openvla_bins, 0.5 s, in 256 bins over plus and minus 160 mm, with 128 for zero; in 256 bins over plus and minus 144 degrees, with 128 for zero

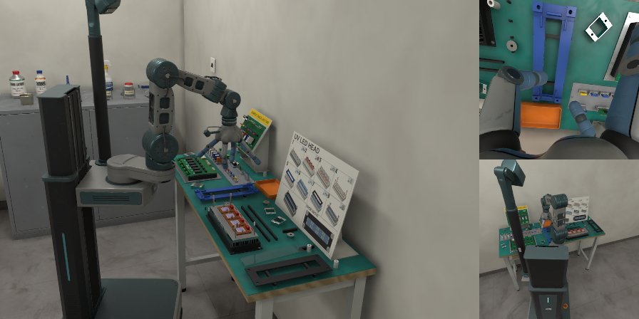R -44 9 1819, -2 94 35, 30 -33 90, 57, tips 0 -38 158, 124 0 138, 0 38 157, -124 0 139. Base. Camera 792, 3 -93 -36

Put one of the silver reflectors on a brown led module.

64 125 150 128 119 125 91 128 128 128 128 128 128 128 128 128 128 128 128 128 128 128
